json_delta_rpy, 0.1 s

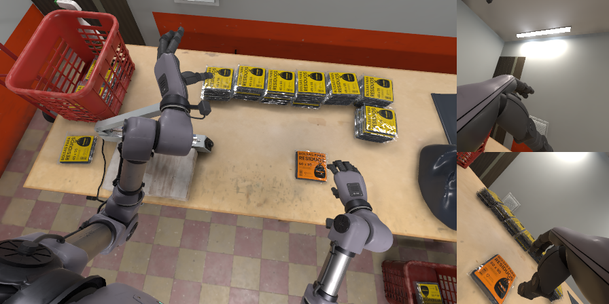R 519 -225 988, 45 4 -89, 77 49 41, 64, tips 15 7 125, 24 86 126, 5 86 125, -14 86 121, -36 87 110. L 540 274 1291, 94 -2 -34, -23 -77 -60, 96, tips 15 12 123, 26 -105 124, 5 -106 125, -16 -106 122, -40 -102 103. Base. Camera 211 24 1680, 33 16 -93, 43 -90 0

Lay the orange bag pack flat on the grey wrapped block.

{"right": {"position": {"x": 3.3, "y": 1.5, "z": -8.2}, "rotation": {"roll": -1.1, "pitch": 1.1, "yaw": 0.0}}}
